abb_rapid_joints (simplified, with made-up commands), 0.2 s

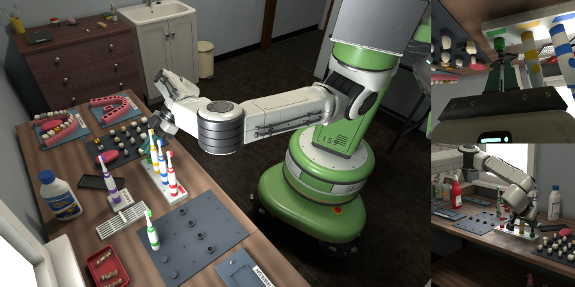R joints 25 94 101 101 -49 -92 -108, 608 -498 81, 66 -25 -71, 36 93 0, 10. Torso joints 209. Camera 1027 38 711, -61 -39 -68, -55 84 1
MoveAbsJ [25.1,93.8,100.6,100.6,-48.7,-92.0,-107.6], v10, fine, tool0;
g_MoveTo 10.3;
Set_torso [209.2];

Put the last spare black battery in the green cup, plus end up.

MoveAbsJ [25.5,92.7,101.7,100.1,-47.6,-91.4,-108.4], v80, fine, tool0;
g_MoveTo 0.0;
